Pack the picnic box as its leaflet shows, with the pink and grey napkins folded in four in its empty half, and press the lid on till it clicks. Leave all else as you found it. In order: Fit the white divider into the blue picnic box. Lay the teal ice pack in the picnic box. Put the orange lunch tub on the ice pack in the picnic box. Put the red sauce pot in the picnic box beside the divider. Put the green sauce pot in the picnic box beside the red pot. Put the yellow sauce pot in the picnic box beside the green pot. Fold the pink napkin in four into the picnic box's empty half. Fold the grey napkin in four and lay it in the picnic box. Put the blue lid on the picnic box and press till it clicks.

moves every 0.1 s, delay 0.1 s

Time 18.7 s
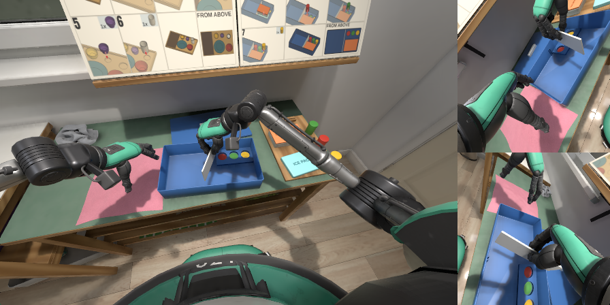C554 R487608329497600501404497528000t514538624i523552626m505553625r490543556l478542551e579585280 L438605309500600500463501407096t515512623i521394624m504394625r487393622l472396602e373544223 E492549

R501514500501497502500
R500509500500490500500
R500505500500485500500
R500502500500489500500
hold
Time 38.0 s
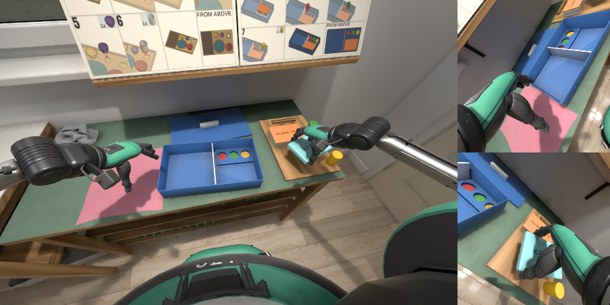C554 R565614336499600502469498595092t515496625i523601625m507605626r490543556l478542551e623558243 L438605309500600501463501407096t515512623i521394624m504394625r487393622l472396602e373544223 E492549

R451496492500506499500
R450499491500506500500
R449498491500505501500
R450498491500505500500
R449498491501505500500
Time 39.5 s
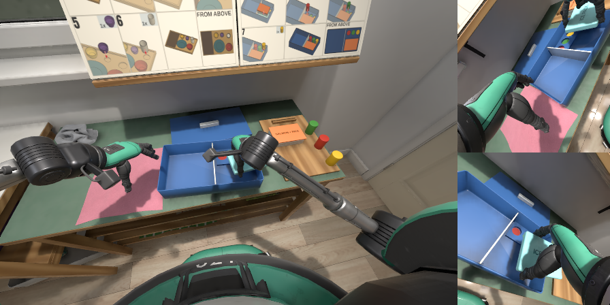C554 R509614325499600502487498599092t516496625i523601625m506604626r490543556l478542551e585593262 L438605309500600500463501407096t515512623i521394624m504394625r487393622l472396602e373544223 E492549

R498508500503499499500
R497516500506498500500
R498523500505498500500
R500525500
R501528500
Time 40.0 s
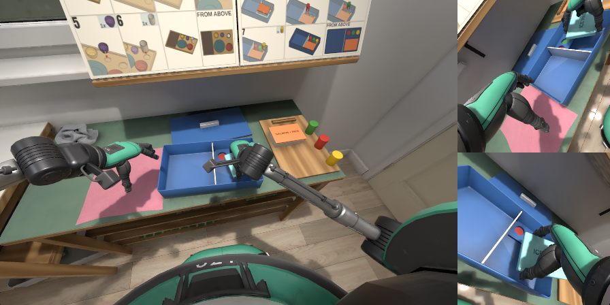C554 R508622325500600507485493599091t515496625i524601625m506604626r490543556l478542551e586594259 L438605309500600501463501407096t515512623i521394624m504394625r487393622l472396602e373544223 E492549

R500527499
R500522497
R501515497
R501512497
R501512498t502533500i498482502m500484500
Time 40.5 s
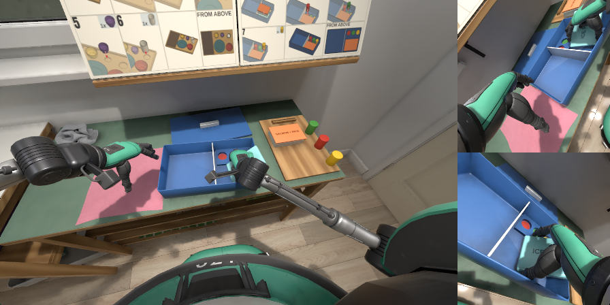C554 R508632325499600508485492599090t514496625i525600626m506602626r490543556l478542551e587595255 L438605309500600501463501407096t515512623i521394624m504394625r487393622l472396602e373544223 E492549

R502512500t501511501i500494501m500494500
R502510502t500499500i500500501m500501500
Rt501499500i500501500m500502500
Rt500499500i500501500
hold
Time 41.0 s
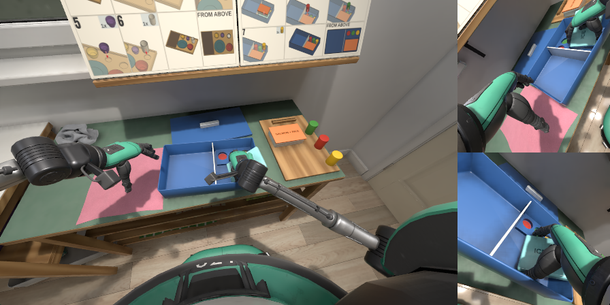C554 R508634325500600509485491598095t514493624i525602625m506603626r490543555l478542551e586595255 L438605309500600501463501407096t515512623i521394624m504394625r487393622l472396602e373544223 E492549

Rm500499500
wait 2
R502504501t501499500i500502500m500502501r500500501
R502501503
R502498504t501500500m500501500
R502496505t501501501r500501501
R502496504t501503501
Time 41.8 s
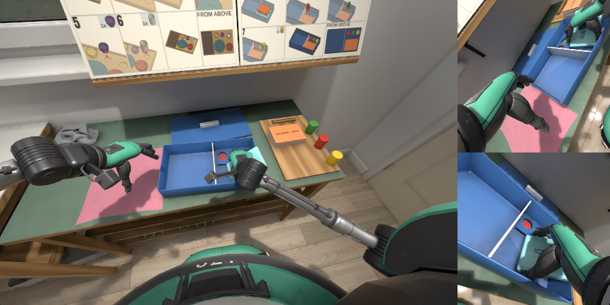C554 R508633326500600508485492599096t515491624i525603625m506605626r490543556l478542551e586595255 L438605309500600501463501407096t515512623i521394624m504394625r487393622l472396602e373544223 E492549

Rt500505501
Rt500507501r500500499
Rt500507501
Rt500508502
Rt500508502
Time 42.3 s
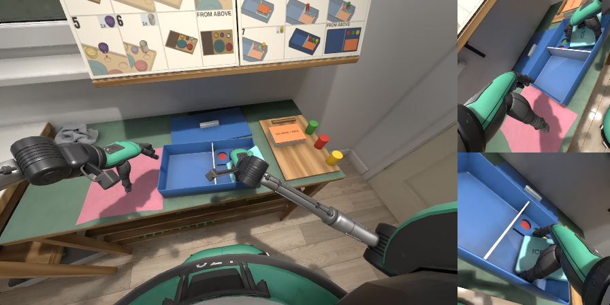C554 R508632326500600507485493599096t515491623i525603625m506604626r490543556l478542551e586595256 L438605309500600501463501407096t515512623i521394624m504394625r487393622l472396602e373544223 E492549

Rt500509502
Rt500509502
Rt500509502
hold
Rt501509502i500502499
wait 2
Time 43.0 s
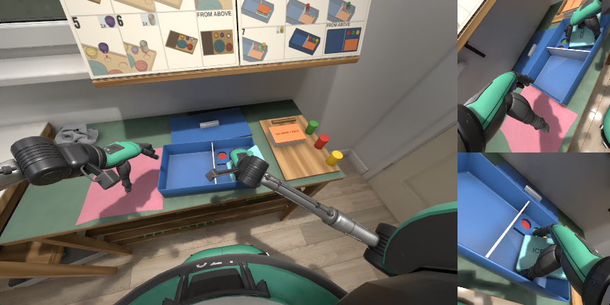C554 R508632326500600507485493599095t515494625i525603625m506604626r490543556l478542551e586595256 L438605309500600501463501407096t515512623i521394624m504394625r487393622l472396602e373544223 E492549

Rt501509501
Rt501510502i500503499
hold
hold
Ri499502499
hold
hold
Rt501508501i500501499
hold
Rm499499500
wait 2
R500499501
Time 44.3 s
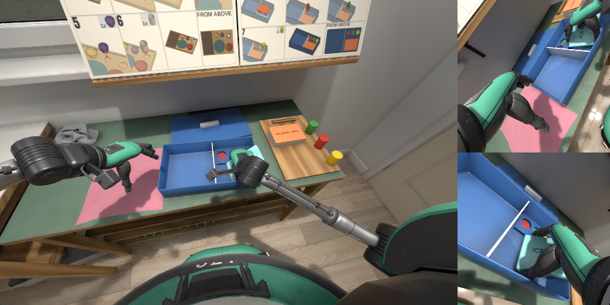C554 R508632326499600507485493599094t515496625i524604625m506605626r490543556l478542551e586595256 L438605309500600501463501407096t515512623i521394624m504394625r487393622l472396602e373544223 E492549

Rm501500500
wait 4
Ri500503498
hold
Ri501504498
Rt500509501
Ri501504498
Ri500504498m499499501
Ri500504498
Ri500504498
hold
Ri500505498
Rt501507502
Ri500503499m500498500
Ri500498501
Ri500497501
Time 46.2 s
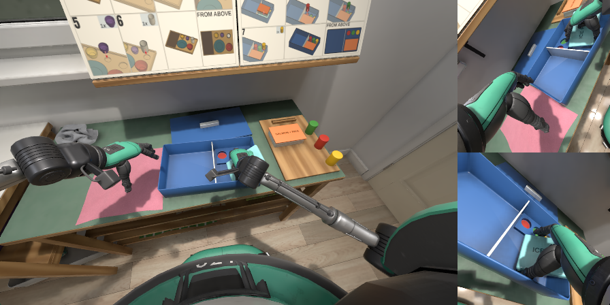C554 R508632326500600507485493599096t515496625i525608623m505605626r490543556l478542551e586595256 L438605309500600501463501407096t515512623i521394624m504394625r487393622l472396602e373544223 E492549

R500495502t500507501i500497501
R500489502t500506501m500498500e501497505
R500484503e501496507
R500482502i500499501m500497500
R499484501500499496500t500504500i500498501m500496500
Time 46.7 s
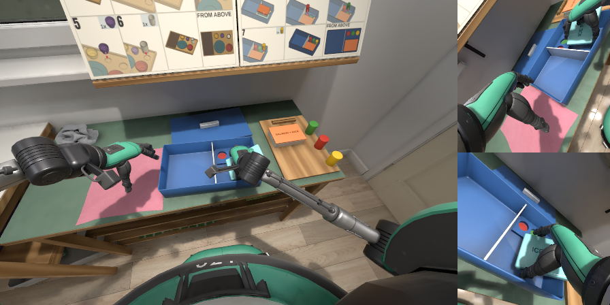C554 R508628327499600507485493599093t516498626i525606624m505606626r490543556l478542551e587594257 L438605309500600500463501407096t515512623i521394624m504394625r487393622l472396602e373544223 E492549

R499486501499498490500t500503500
R498488502499497485500t499502500
R498489503498496483500
R498490503498496481500t499502500m500497500
R499490503498496481500t500495499i500501500m501500500r500499502l500499501
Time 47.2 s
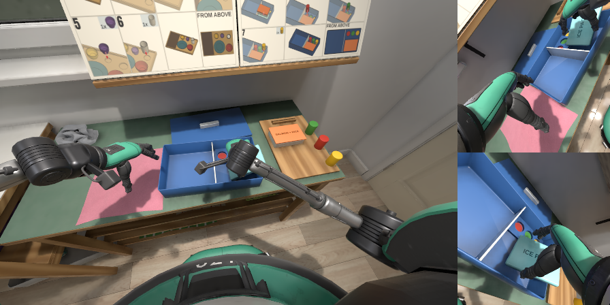C554 R508622328521598506479498598089t515499625i525604625m505603626r490543556l478542551e580594265 L438605309500600500463501407096t515512623i521394624m504394625r487393622l472396602e373544223 E492549

R499490503498496481500t500490499i499501500m501503500r500500504l501498505
R499491502498496481500t500490498i499502499r500499504l500499503
R499493502499497486500m500503500r500497504l501498504
R499496501499499493500t500497499r500498504l501498503
Rr500499505
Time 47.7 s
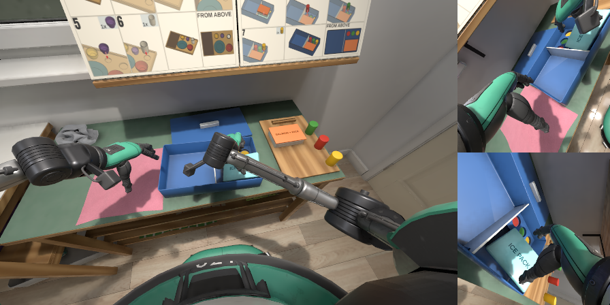C554 R509617329549587506474508596096t515489623i524605624m506606626r490541561l478539556e570592275 L438605309500600500463501407096t515512623i521394624m504394625r487393622l472396602e373544223 E492549

R501500500500500500500l500500502
hold
R500500500r500500501l500500501
Rl500500501
hold
R499500500
hold
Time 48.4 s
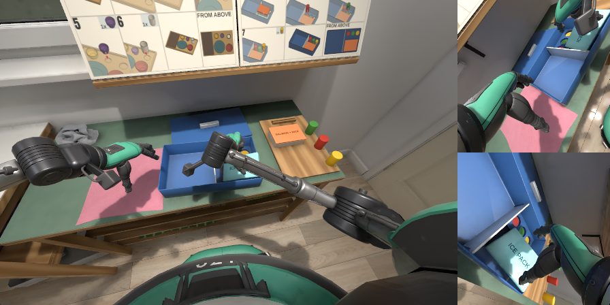C554 R509617329549587505474509596096t515488623i524606624m506606626r490540566l478539559e570592276 L438605309500600500463501407096t515512623i521394624m504394625r487393622l472396602e373544223 E492549

hold
hold
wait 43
R498505498504505503500
R496509496509511505500
R494511495511514506500
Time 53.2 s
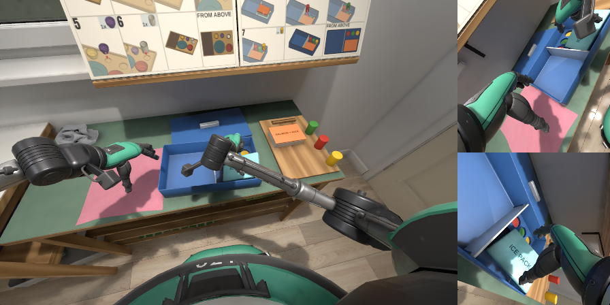C554 R508619329547588506479504598096t515488623i524606624m506606626r490540566l478539559e569592275 L438605309500600500463501407096t515512623i521394624m504394625r487393622l472396602e373544223 E492549

R494510496510514505500e493506493
R497510497508511504500
R500511498506508503500
R502511499
R504510500
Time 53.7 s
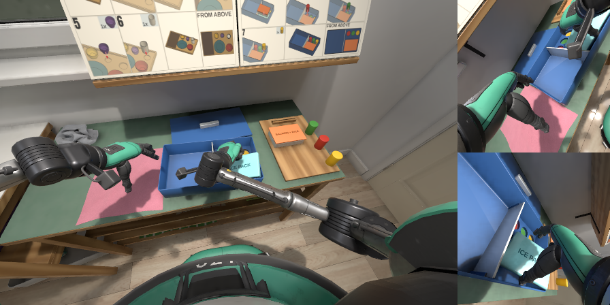C554 R506624328542590511499489599096t515488623i524606624m506606626r490540566l478539559e566595271 L438605309500600500463501407096t515512623i521394624m504394625r487393622l472396602e373544223 E492549

R505509501500500500500
R505509501
hold
R501502500
Rt501500500
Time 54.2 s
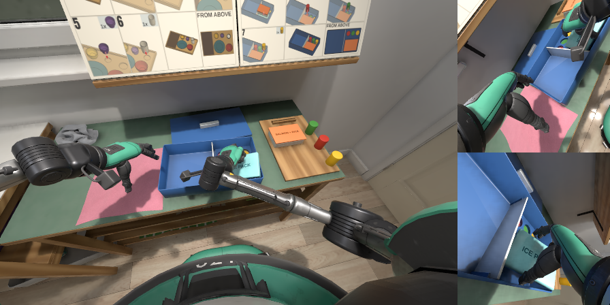C554 R508628328542590511500489599096t515487623i524606624m506606626r490540566l478539559e568596269 L438605309500600501463501407096t515512623i521394624m504394625r487393622l472396602e373544223 E492549

hold
hold
hold
hold
R501499500
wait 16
Rt499511502i500491502m500494500
Rm500489500
Rt499504501i500492500m500489499
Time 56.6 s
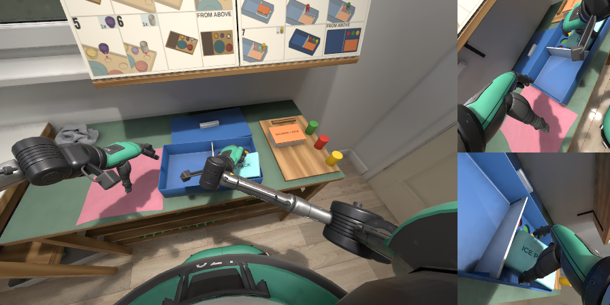C554 R508628328542590511500489599095t516492624i524601625m506603626r490540566l478539559e568596269 L438605309500600501463501407096t515512623i521394624m504394625r487393622l472396602e373544223 E492549

Rt500508502i500496501m501500500
Rt501527503i499490502m500494501r500500498l501501498
Rt502545500i499482503m500487501r500500497
Rt502547497i498477502m499480499l501501497
Rt502544497i498475502m499479499r500500497
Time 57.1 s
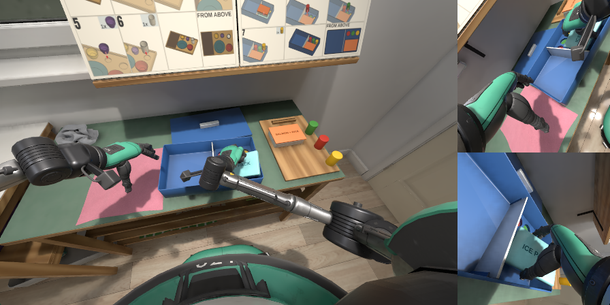C554 R508628328542590511500489599088t515497625i524600625m506600626r490540564l479540557e568596269 L438605309500600501463501407096t515512623i521394624m504394625r487393622l472396602e373544223 E492549

Ri498474502r500500497l500500498
Rr500500497l500500498
Rm500479499r500500497l500500498
hold
Rr500501497l500501498
R499498500
R497494500500499501500
R495492499498496503500r499501499l500501499
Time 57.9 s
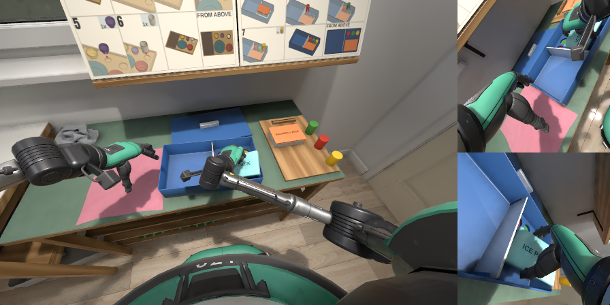C554 R508628328542590510500489599088t516497625i524600625m506600626r491541557l479541552e568596269 L438605309500600500463501407096t515512623i521394624m504394625r487393622l472396602e373544223 E492549

R493494497495491505500
R494497497495490509500
R498498498496493513500r500501499l500500499
R502499499497497516500
R503499500497499517500
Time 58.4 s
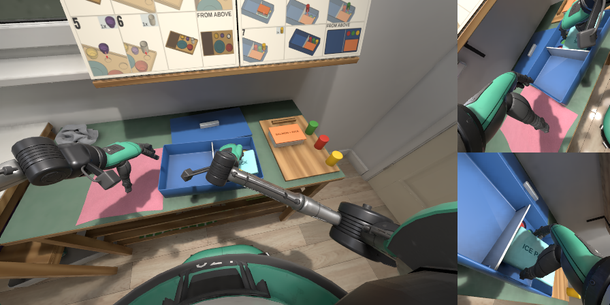C554 R505626327529595509489494599088t516497625i524600625m506600626r490542556l478542551e573596267 L438605309500600500463501407096t515512623i521394624m504394625r487393622l472396602e373544223 E492549

R503499500498499517500e523496489
R503499500498499517500
R503499500498500513500
R502499500499500507500
hold
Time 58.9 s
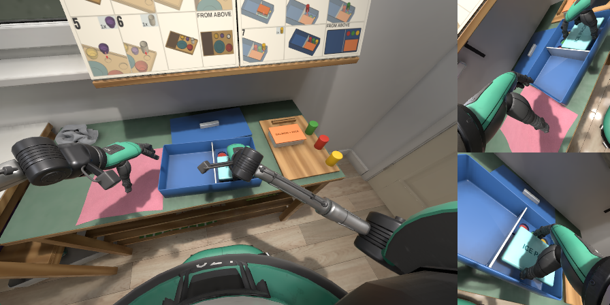C554 R505626327500600505488495599088t516497625i524600625m506600626r490542556l478542551e584594261 L438605309500600501463501407096t515512623i521394624m504394625r487393622l472396602e373544223 E492549

hold
R502508499502499500500
R503517498503498501500
R504518497503498502500
R502513497
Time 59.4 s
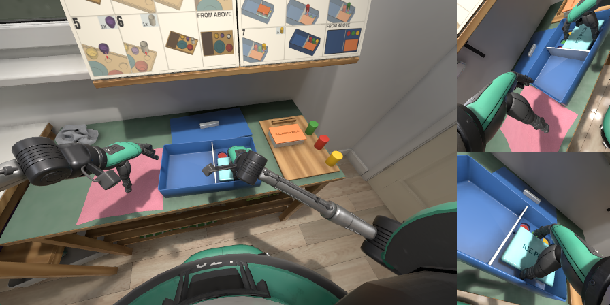C554 R506630327497600507487493599088t516497625i524600625m506600626r490542556l478542551e586594259 L438605309500600500463501407096t515512623i521394624m504394625r487393622l472396602e373544223 E492549

R501510497
R500508499501500500500t501532500i499481502m500484500
R500505501t500511501i500494501m500495500
Rt501500500i500501500m500501500
R500503501t500500501i500502500m500502500
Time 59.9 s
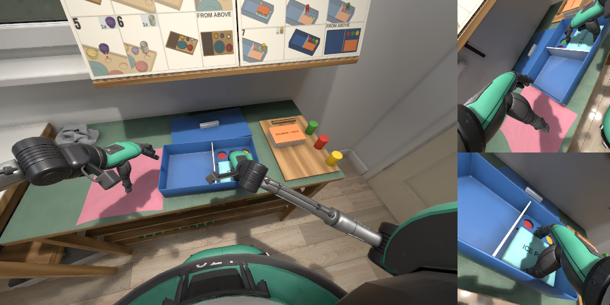C554 R506635326495599509486490599089t515496625i524600625m506600626r490542556l478542551e588594256 L438605309500600501463501407096t515512623i521394624m504394625r487393622l472396602e373544223 E492549

R500503501t500499500i500502500m500502500
Rt500499500i500502500m500503500
Ri500502500
Rm500501500
hold
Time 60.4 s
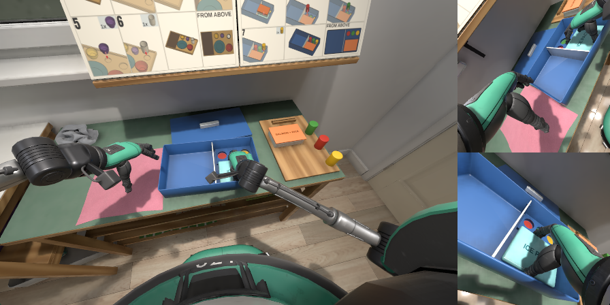C554 R507635326495600509486491599096t516493625i524605624m506604626r490542556l478542551e588594256 L438605309500600500463501407096t515512623i521394624m504394625r487393622l472396602e373544223 E492549

hold
R500481500i500499500
R501462500t500499499i499500500m500501500
R503453503t500496498i500502499m500502500r500500503l500499504e503494515
R508457507t500496499r500499504l500499503
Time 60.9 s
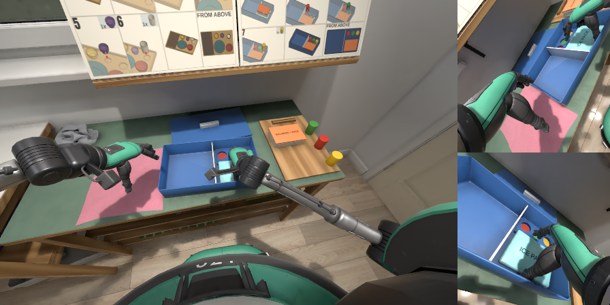C554 R507628326495599509486490599095t516493624i523603625m506604626r490542556l478542551e588593258 L438605309500600500463501407096t515512623i521394624m504394625r487393622l472396602e373544223 E492549

R520467519498499499500t500496499r500498507l501498506
R531478529497498498500m500501500r500499504l501499503
R539486535497497497500r500500504l500500503
R541489537497497498500r500500502l500500502
R541491537497497498500r500500502
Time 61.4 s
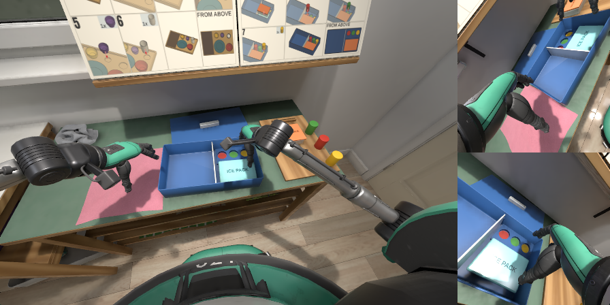C554 R519612337498600506483494598096t516488623i523602625m506606626r490541563l478540557e594587265 L438605309500600501463501407096t515512623i521394624m504394625r487393622l472396602e373544223 E492549

R542493535498498498500r500500502
R544497533499499498500l501500501
R545502531499499499500r500499501
R546507528
R547511526e514486497
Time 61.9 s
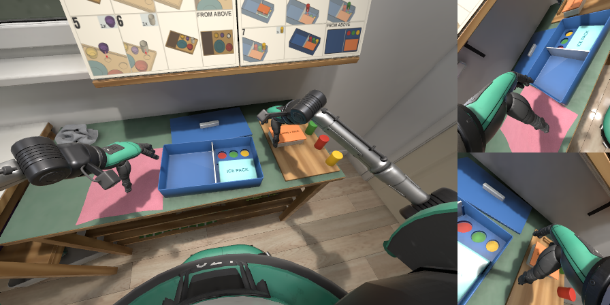C554 R541610355501600502479498598096t516488623i523602625m506606626r490541566l479539559e602578268 L438605309500600501463501407096t515512623i521394624m504394625r487393622l472396602e373544223 E492549

R548514525
R545513523t499500500
R528508514
R510503505
hold
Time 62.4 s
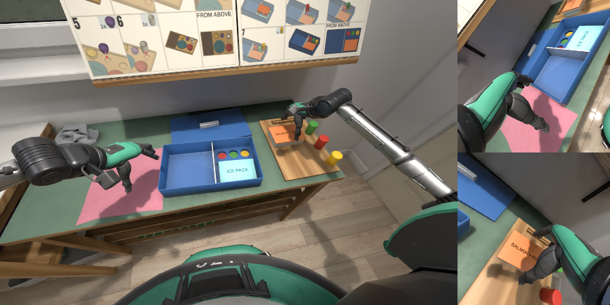C554 R563616367500600502479499598096t515488623i523602625m506606626r490540566l479540559e607573267 L438605309500600500463501407096t515512623i521394624m504394625r487393622l472396602e373544223 E492549

hold
hold
hold
hold
hold
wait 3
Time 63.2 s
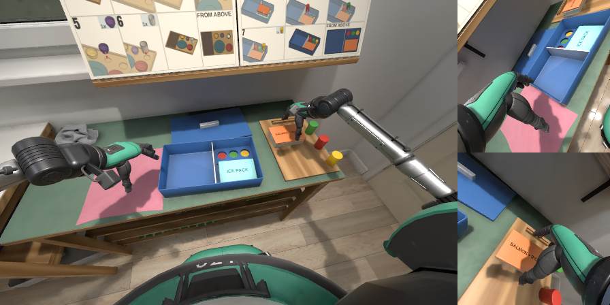C554 R563616367501600502479498598096t515488623i523603625m506606626r490540566l479539559e607573267 L438605309500600500463501407096t515512623i521394624m504394625r487393622l472396602e373544223 E492549

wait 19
Ri500503499
hold
hold
hold
hold
hold
hold
hold
hold
hold
hold
hold
hold
hold
R485492488t500506502i500498501m500499500
R469485476t500513502i500493501m500493500
R462485471498501500500t500515501i500488500m500488499
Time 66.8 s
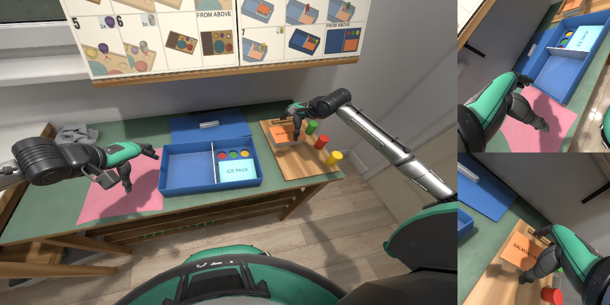C554 R559614364501600502479498598096t515491624i523603625m506605626r490540566l479540559e607573266 L438605309500600500463500407096t515512623i521394624m504394625r487393622l472396602e373544222 E492549

R460489471495502500500i500489500m500489500
R459494473493502499500t500502500i500498500m500495500
R459498474492502499500t500501500i500497500m500495500
R458499474491502499500t500504500i500499500m500499500
R458500473491503499500t501514500i500494500m500495500r500500498l500500499
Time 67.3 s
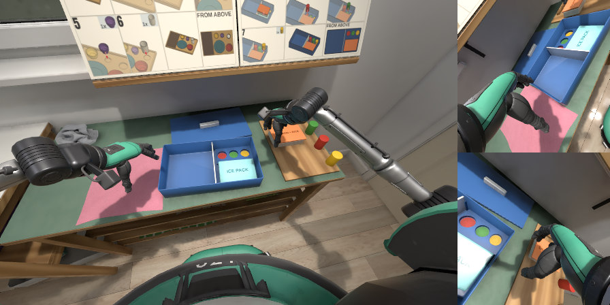C554 R538610349502600492483508598073t515503625i523591626m506592625r490540566l479540559e602577269 L438605309500600500463500407096t515512623i521394624m504394625r487393622l472396602e373544223 E492549

R458501474491503499500t501500500i500499500m500498500r500501500l500500501
R459503476491503499500t500496500m500498500r500500501
R461509480493502499500r500500501
R464517484
R467522488
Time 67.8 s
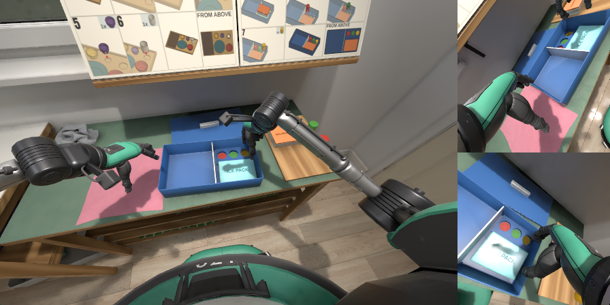C554 R517613336503598478488522597069t515505625i523589626m506590625r490540566l479539560e587585275 L438605309500600500463501407096t515512623i521394624m504394625r487393622l472396602e373544223 E492549

R470523491
R482515495
R493506498
hold
hold
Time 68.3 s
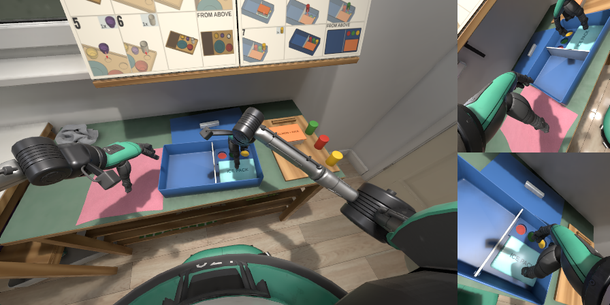C554 R507621333503597478488522597070t515505625i523589626m506590625r490540566l479539560e579589275 L438605309500600501463501407096t515512623i521394624m504394625r487393622l472396602e373544223 E492549

R500508500
R499517500500499500500
R499522500e501501497
R499521500500499500500
R499515498
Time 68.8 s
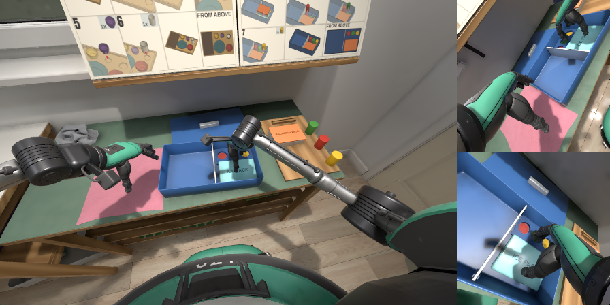C554 R506628333503597478487523597070t515505625i523589626m506590625r490540566l479539560e579589274 L438605309500600501463501407096t515512623i521394624m504394625r487393622l472396602e373544223 E492549

R499509495
R500504494
R501501494
R501500494
R501501494
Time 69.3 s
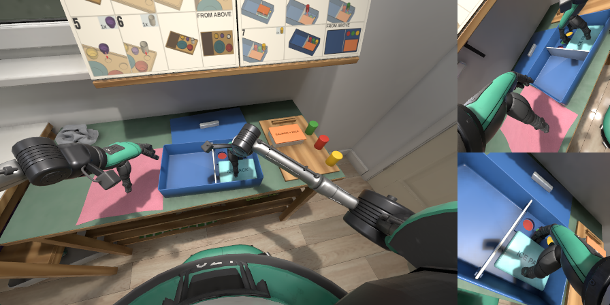C554 R506632331503597478486522597070t515505625i523589626m506590625r490540566l479539560e580590272 L438605309500600500463501407096t515512623i521394624m504394625r487393622l472396602e373544223 E492549

R501501496
hold
Ri501499500
hold
R500498500
R500488502i500499500
R501476505i500498500
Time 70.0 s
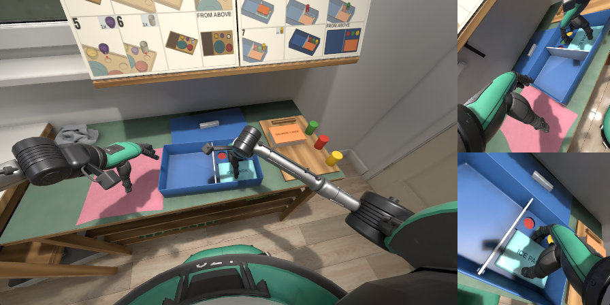C554 R507632329503597478486522597071t515504625i524590626m506590625r490540566l479539560e581591271 L438605309500600500463501407096t515512623i521394624m504394625r487393622l472396602e373544223 E492549

R503463511i500499500
R508456516t500496500i500504500m500503500
R519461522503499500500t500491500i500510500m500509500
R531472525507498501500t500486499i500514500m500514500
R539483527510497501500t500488498i499511499m500513500
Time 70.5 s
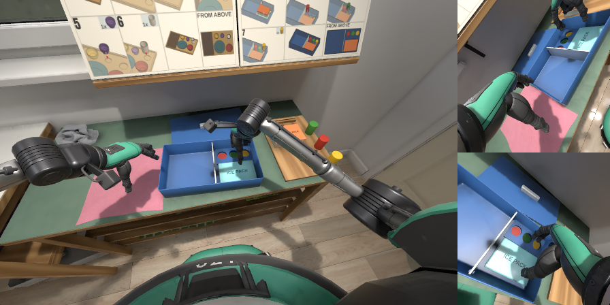C554 R511614336503598480486521597078t515500625i524594626m506593625r490540566l479539560e582586277 L438605309500600501463501407096t515512623i521394624m504394625r487393622l472396602e373544223 E492549

R543490528511497501500i499507499
R545495528511497501500t500497499e535484486
R545498528510497502500i500501500e534484485
R545503527507498501500e527486486
R546507526504499501500e521487489
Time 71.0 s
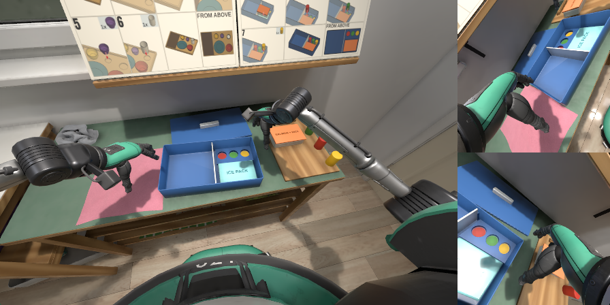C554 R532609351501600498480502598096t515488623i523605625m506606625r490540566l479539560e598579272 L438605309500600501463501407096t515512623i521394624m504394625r487393622l472396602e373544223 E492549

R546510525
R546513524
R546514524
R542513522
R527508514
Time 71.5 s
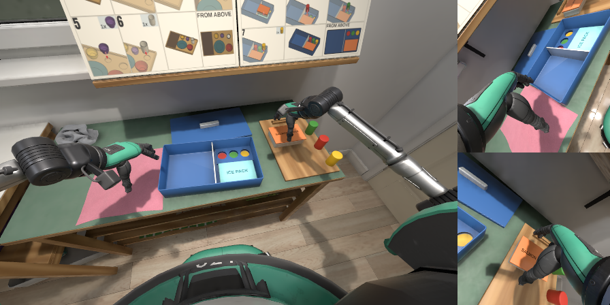C554 R557614365500600501479499598096t515488623i523606624m506606625r490540566l479539560e606573268 L438605309500600501463501407096t515512623i521394624m504394625r487393622l472396602e373544223 E492549

hold
hold
hold
hold
R500500500
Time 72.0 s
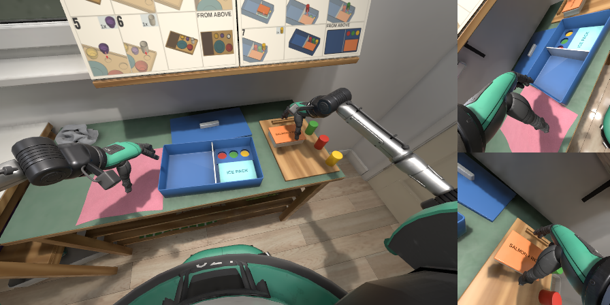C554 R564616369500600502479498598096t515488623i523606624m506606625r490540566l479539560e607572268 L438605309500600501463501407096t515512623i521394624m504394625r487393622l472396602e373544223 E492549

hold
R500500500
R499508502
R499520507
R499525507
R500521505
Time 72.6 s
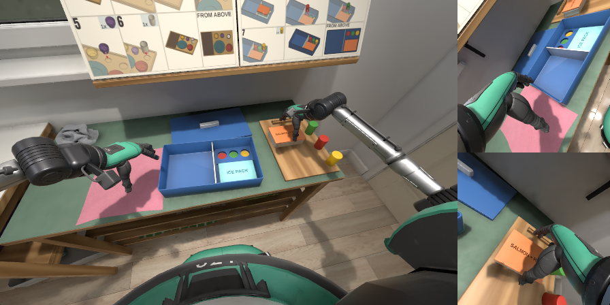C554 R563622370500600501479499598096t515488623i523606624m506606625r490540566l479539560e605574269 L438605309500600501463501407096t515512623i521394624m504394625r487393622l472396602e373544223 E492549

R500518501
R500517499
R500513499
hold
hold
